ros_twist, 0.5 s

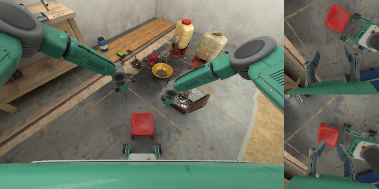R 466 -180 703, -1 0 -100, -100 0 1, 35. L 495 126 806, 0 0 -100, -78 -62 0, 70. Base. Head 0 57. Camera 115 -1 1405, 54 0 -84, 0 -100 0

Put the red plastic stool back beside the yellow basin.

right_twist: {linear: {x: 0.000, y: 0.000, z: 0.000}, angular: {x: 0.00, y: 0.00, z: 0.00}}
right_gripper: {position: 0.035}
left_twist: {linear: {x: -0.028, y: 0.052, z: -0.102}, angular: {x: 0.00, y: 0.00, z: -0.65}}
left_gripper: {position: 0.070}
cmd_vel: {linear: {x: 0.000, y: 0.000}, angular: {z: 0.000}}
head: {pan: 0.00, tilt: 0.00}
